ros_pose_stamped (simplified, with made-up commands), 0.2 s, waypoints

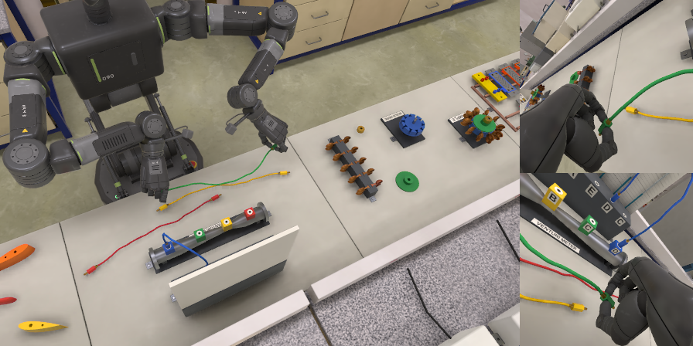R 476 -48 89, 2 -19 -98, 97 -24 7, 2, tips 17 34 106, 18 58 108, 6 45 62, -10 43 55, -22 42 50. L 491 346 88, 4 17 -99, -87 -47 -11, 2, tips 18 -35 106, 18 -59 107, 6 -45 62, -10 -43 55, -22 -42 51. Base. Camera 1047 -113 1120, -41 31 -86, 50 86 7
right_pose: {position: {x: 0.4761, y: -0.0476, z: 0.0893}, orientation: {x: 0.786, y: 0.610, z: -0.050, w: 0.083}}
right_gripper: {position: 0.0024}
right_thumb: {thumb_x: 0.0170, thumb_y: 0.0344, thumb_z: 0.1064}
right_index: {index_x: 0.0182, index_y: 0.0582, index_z: 0.1081}
right_middle: {middle_x: 0.0064, middle_y: 0.0453, middle_z: 0.0625}
right_ring: {ring_x: -0.0097, ring_y: 0.0427, ring_z: 0.0554}
right_little: {little_x: -0.0220, little_y: 0.0419, little_z: 0.0505}
left_pose: {position: {x: 0.4908, y: 0.3463, z: 0.0876}, orientation: {x: -0.858, y: 0.507, z: 0.028, w: 0.082}}
left_gripper: {position: 0.0020}
left_thumb: {thumb_x: 0.0179, thumb_y: -0.0346, thumb_z: 0.1060}
left_index: {index_x: 0.0183, index_y: -0.0585, index_z: 0.1074}
left_middle: {middle_x: 0.0063, middle_y: -0.0447, middle_z: 0.0624}
left_ring: {ring_x: -0.0098, ring_y: -0.0434, ring_z: 0.0555}
left_little: {little_x: -0.0222, little_y: -0.0422, little_z: 0.0507}
base: {forward: 0.0000, left: 0.0000, turn_left: 0.000}

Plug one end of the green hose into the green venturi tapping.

right_pose: {position: {x: 0.4896, y: -0.0665, z: 0.1020}, orientation: {x: 0.796, y: 0.604, z: 0.011, w: 0.034}}
right_gripper: {position: 0.0000}
right_thumb: {thumb_x: 0.0170, thumb_y: 0.0424, thumb_z: 0.1024}
right_index: {index_x: 0.0196, index_y: 0.0495, index_z: 0.1038}
right_middle: {middle_x: 0.0065, middle_y: 0.0445, middle_z: 0.0630}
right_ring: {ring_x: -0.0101, ring_y: 0.0424, ring_z: 0.0551}
right_little: {little_x: -0.0216, little_y: 0.0419, little_z: 0.0504}
left_pose: {position: {x: 0.5060, y: 0.3184, z: 0.1013}, orientation: {x: -0.869, y: 0.491, z: -0.054, w: 0.039}}
left_gripper: {position: 0.0005}
left_thumb: {thumb_x: 0.0187, thumb_y: -0.0416, thumb_z: 0.1025}
left_index: {index_x: 0.0189, index_y: -0.0534, index_z: 0.1051}
left_middle: {middle_x: 0.0063, middle_y: -0.0446, middle_z: 0.0621}
left_ring: {ring_x: -0.0099, ring_y: -0.0437, ring_z: 0.0553}
left_little: {little_x: -0.0219, little_y: -0.0422, little_z: 0.0507}
